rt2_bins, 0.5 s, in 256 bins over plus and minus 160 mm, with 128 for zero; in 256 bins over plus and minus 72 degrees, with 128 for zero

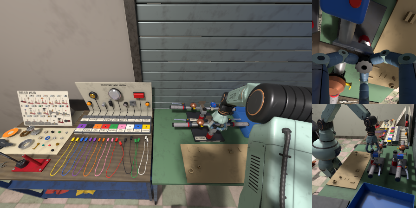R 506 -219 137, 0 0 -100, -98 22 1, 24, tips 0 -20 131, 17 10 132, -17 10 132. Base. Camera 58 207 740, 77 -2 -64, -3 -100 0

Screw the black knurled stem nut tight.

0 128 128 128 128 128 128 185 128 113 134 147 139 138 109 138 138 128 128 128
